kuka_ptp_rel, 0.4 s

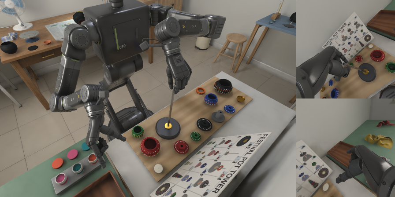R joints 9 36 -3 130 4 -85 102, 477 -339 993, 69 28 -67, 38 -93 0, 68, tips 15 -9 124, 15 103 125, 6 44 74, -10 40 66, -21 39 59. L joints 93 18 -78 110 59 -95 77, 439 -25 1086, 0 0 -100, -98 18 0, 5, tips 15 -33 125, 15 -62 126, 6 -44 75, -10 -41 66, -21 -39 59. Torso joints 324. Base. Camera 742 -383 1515, -55 41 -73, 61 79 -1

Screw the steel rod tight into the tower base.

R: GRIP(67.6)
L: GRIP(0.2)
L: SET_thumb({thumb_x 0.1, thumb_y -6.4, thumb_z 0.1})
L: SET_index({index_x -0.1, index_y 1.6, index_z 0.2})
